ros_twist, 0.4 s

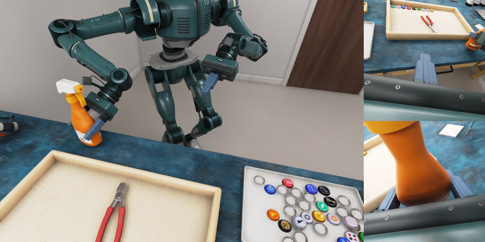R 397 -596 203, 30 -82 -48, -94 -34 0, 80. L 531 -218 301, 39 -80 -45, -90 -44 1, 0. Camera 973 -559 643, -66 38 -64, 50 87 0

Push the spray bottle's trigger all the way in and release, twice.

right_twist: {linear: {x: -0.025, y: -0.033, z: -0.047}, angular: {x: -0.04, y: -0.01, z: -0.11}}
right_gripper: {position: 0.070}
left_twist: {linear: {x: 0.000, y: 0.000, z: 0.000}, angular: {x: 0.00, y: 0.00, z: 0.00}}
left_gripper: {position: 0.000}
